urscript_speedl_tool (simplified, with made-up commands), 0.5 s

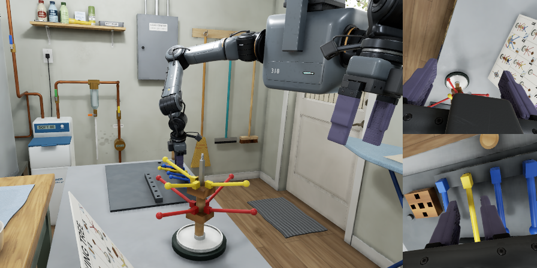R -83 464 1279, 2 98 22, 27 20 -94, 32. L 262 117 486, -16 99 -1, -84 -14 -53, 94. Base. Camera 550, 1 24 97, 100 -4 0

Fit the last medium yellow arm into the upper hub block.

right: speedl(in_tool([0.000, 0.000, 0.067, 0.00, 0.00, 0.00]), a=5)
right: rq_move(167)
left: speedl(in_tool([0.000, 0.000, 0.000, 0.00, 0.00, 0.00]), a=5)
left: rq_move(0)
set_base([0.000, 0.000, 0.000])
